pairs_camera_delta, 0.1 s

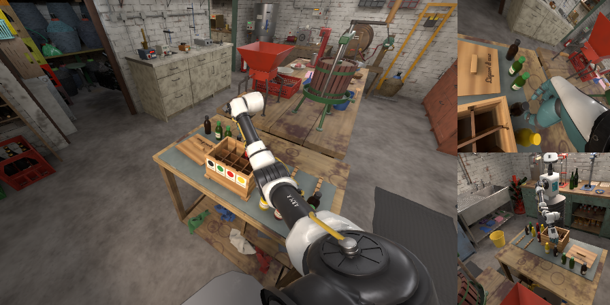R 55 -111 845, -1 75 66, -18 -66 73, 19, tips 15 23 125, 15 71 126, 7 44 74, -10 40 66, -22 39 59. Base. Head -35 40. Camera 664, 2 -74 -67

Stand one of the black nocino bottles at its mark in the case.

position x=-1 y=+2 z=+6 rotation rx=+0.4 ry=+0.4 rz=+0.4 grip=+1 thumb thumb_x=+0 thumb_y=+1 thumb_z=+0 index index_x=+0 index_y=-1 index_z=+0 middle middle_x=+0 middle_y=+0 middle_z=+0 ring ring_x=+0 ring_y=+0 ring_z=-1 little little_x=+0 little_y=+0 little_z=+0 | base forward=+0 left=+0 turn_left=+0.0
